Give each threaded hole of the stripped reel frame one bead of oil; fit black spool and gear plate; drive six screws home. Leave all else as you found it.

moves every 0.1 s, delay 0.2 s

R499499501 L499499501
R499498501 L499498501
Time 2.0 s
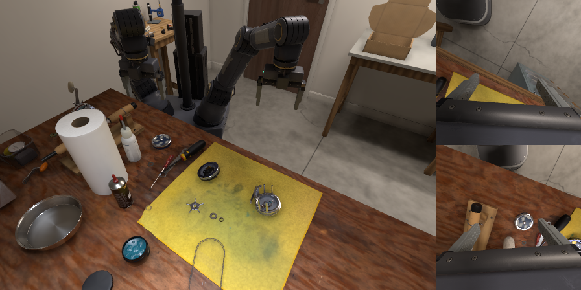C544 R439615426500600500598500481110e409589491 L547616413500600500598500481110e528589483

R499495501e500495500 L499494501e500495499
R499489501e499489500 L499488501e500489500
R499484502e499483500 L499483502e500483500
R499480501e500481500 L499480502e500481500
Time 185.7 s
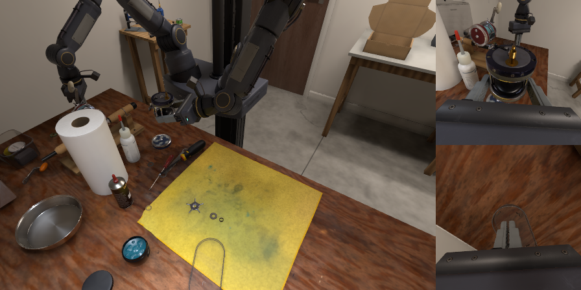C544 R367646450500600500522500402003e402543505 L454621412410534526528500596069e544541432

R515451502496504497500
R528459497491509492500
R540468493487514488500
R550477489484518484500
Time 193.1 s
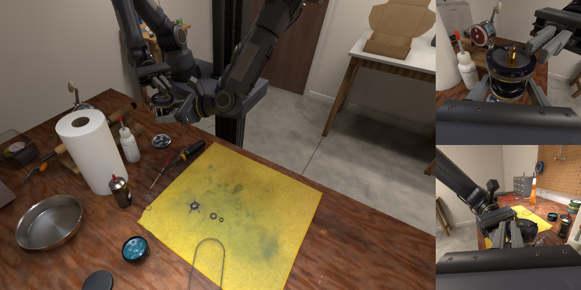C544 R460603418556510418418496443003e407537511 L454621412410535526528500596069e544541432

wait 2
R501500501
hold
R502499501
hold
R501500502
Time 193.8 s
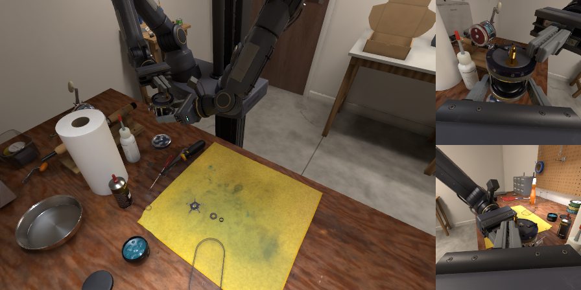C544 R460603418556510418418495443003e407537512 L454621412410534526528500596069e544541432

R500500502500500500496
hold
hold
R501499501500500500509
R501499501501500500509
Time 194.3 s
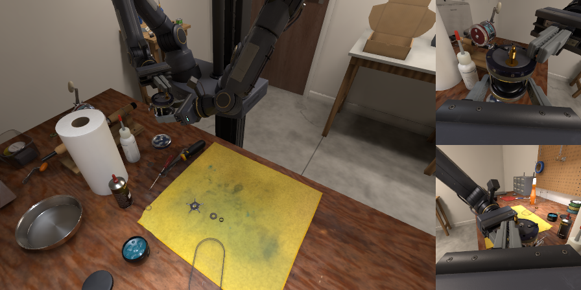C544 R460603418556510418418495443003e407537512 L454621412410534526528500596069e544541432

hold
hold
hold
hold
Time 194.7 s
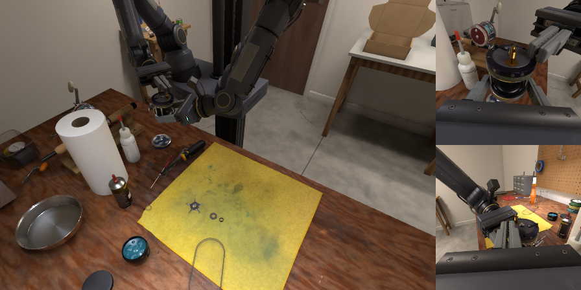C544 R460603418556511418418496443003e408536512 L454621412410534526528500596069e544541432

hold
R500500501499500500510
R500500501499500500509
hold
hold
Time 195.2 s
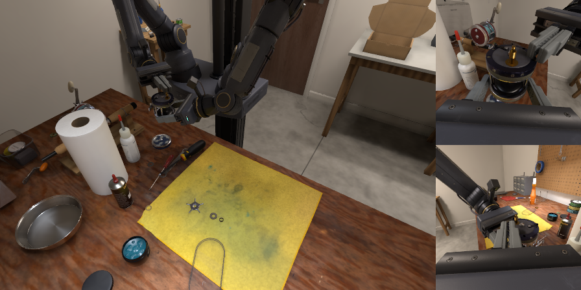C544 R460603418556510418418495443003e408537512 L454621412410534526528500596069e544541432

hold
hold
hold
R500499502
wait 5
R499490504
R495480509
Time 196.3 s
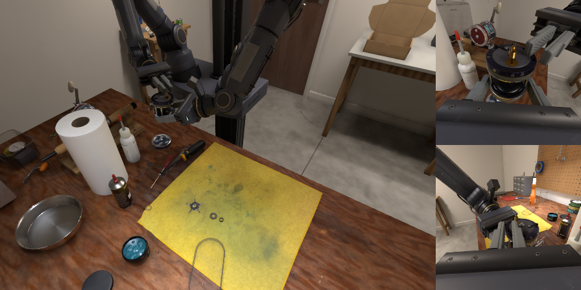C544 R460603418556510418418495443012e407537512 L454621412410534526528500596069e544541432

R485478521500500502500
R475482531499499505500
R468491528498497513500
R466500518497496522500
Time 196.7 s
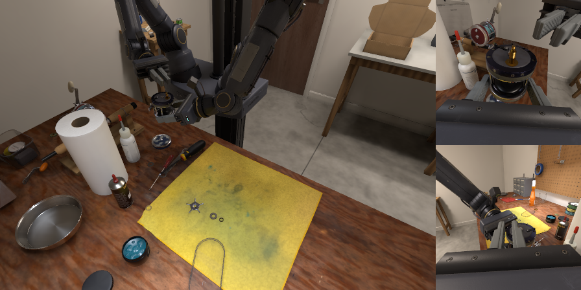C544 R457597422556511418418495443012e409533521 L454621412410534526528500596069e544541432

R465506510496495529500
R466509505495493531500
R467510503495491531500
R467510503496490532503
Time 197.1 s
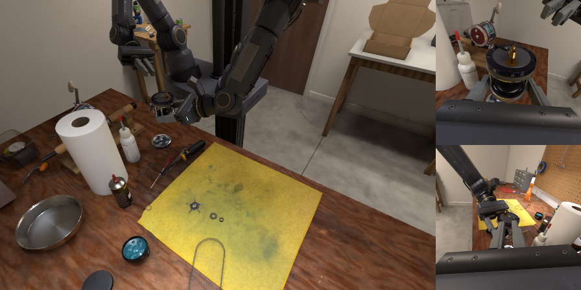C544 R443596430555524420426469440012e411530536 L454621412410534526528500596069e544541432

R467510504496488531500
R467510504497487530500
R468510504497486529500
R468510504498484529497
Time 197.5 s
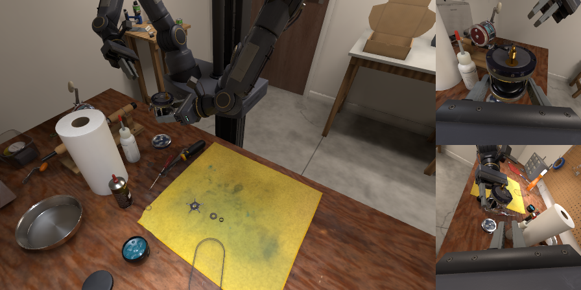C544 R428600431551543426458437434012e411529538 L454621412410534526528500596069e544541432

R467510504498483528497
R467510504499481528500
R467509504499480526500
R467509504500480525500
